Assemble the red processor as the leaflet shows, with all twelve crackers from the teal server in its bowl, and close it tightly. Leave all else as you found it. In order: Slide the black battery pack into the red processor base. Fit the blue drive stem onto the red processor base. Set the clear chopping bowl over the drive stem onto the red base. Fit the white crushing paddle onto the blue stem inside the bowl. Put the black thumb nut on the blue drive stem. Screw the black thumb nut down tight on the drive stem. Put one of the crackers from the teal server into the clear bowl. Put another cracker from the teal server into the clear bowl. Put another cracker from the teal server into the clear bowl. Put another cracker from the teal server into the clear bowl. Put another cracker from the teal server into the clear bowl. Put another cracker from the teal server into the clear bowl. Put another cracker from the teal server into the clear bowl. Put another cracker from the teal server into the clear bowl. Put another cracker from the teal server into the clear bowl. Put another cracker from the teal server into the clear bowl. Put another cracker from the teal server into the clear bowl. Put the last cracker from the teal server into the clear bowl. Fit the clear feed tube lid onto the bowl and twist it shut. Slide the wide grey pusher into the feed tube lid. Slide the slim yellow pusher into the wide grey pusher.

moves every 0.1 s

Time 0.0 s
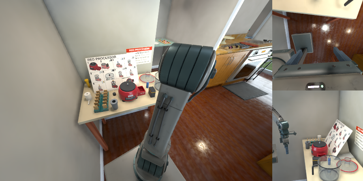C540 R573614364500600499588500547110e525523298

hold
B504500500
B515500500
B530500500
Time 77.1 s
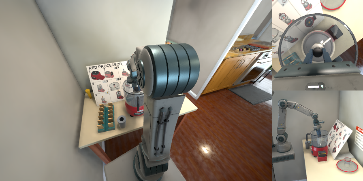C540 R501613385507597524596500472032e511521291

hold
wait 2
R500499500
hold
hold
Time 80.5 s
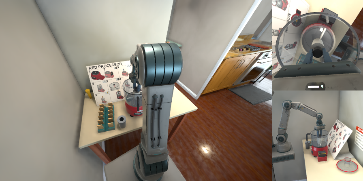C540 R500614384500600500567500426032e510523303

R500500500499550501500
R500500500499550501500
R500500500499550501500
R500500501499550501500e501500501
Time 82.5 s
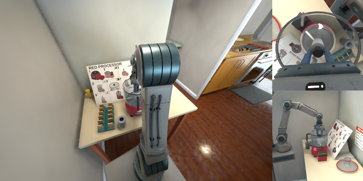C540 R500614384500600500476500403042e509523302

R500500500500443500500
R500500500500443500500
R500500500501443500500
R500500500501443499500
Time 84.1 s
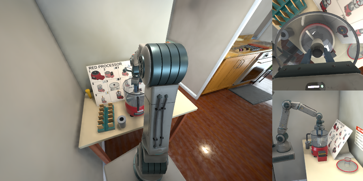C540 R500614384500600501518499598042e513523302

R500500500501444500500
R500500500501444500500e507500501
R500500500501443499500
R501500500500443499500
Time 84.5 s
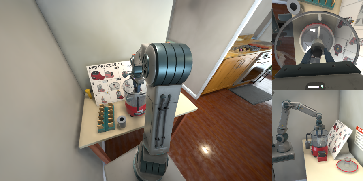C540 R500614384499600501443498582042e515523302

R500500500500444499500
R500500500500452499500
R500500500501462500500
R500500500500477500500
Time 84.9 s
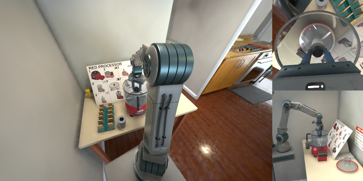C540 R500614384499600501405499533042e516523303

R500500500500490500482
R499500500500497500500
R500500500
hold
hold
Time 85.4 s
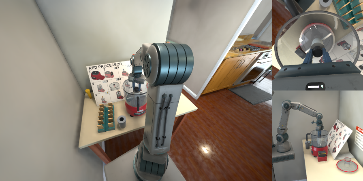C540 R500614384499600501404499528032e516523303

R500500500500516501500
R500500500500534501500
R500500500500548501500
R500500500500554501500
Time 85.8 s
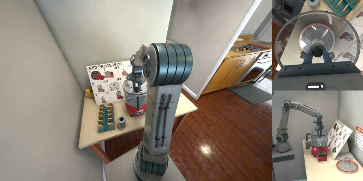C540 R501614384500600501422499563032e515523303

R500500500500557501500
R499500500500558502500
R499500500500558502500
R499500501500558502500
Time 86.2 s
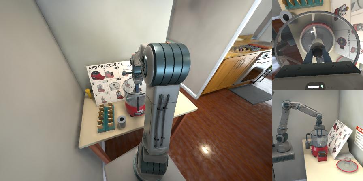C540 R500614384500600501492499600032e514523303

R499500501500558501500
R500500501500559501500
R500500501500559501500
R500500501500558501500
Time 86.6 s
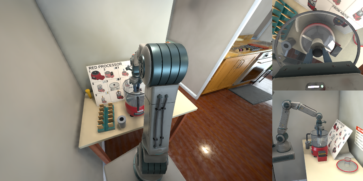C540 R501614384500600501568499574032e513523303

R500500502500558502500
R500500502500558502500
R500500502499558502500
R500500502499558502500
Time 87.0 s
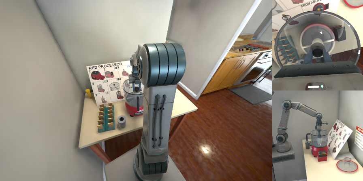C540 R500614384500600501600500502032e512523303

R500500502499558502500
R500500502500558502500
R500500502500559502500
R501500502500559502500
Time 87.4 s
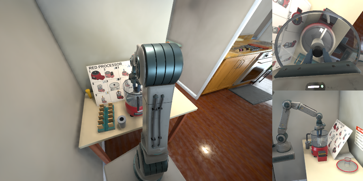C540 R500614384500600500569500428032e510523303

R501500502500558502504
R501500502500558501500
R501500501500558501500
R501500501500558501500
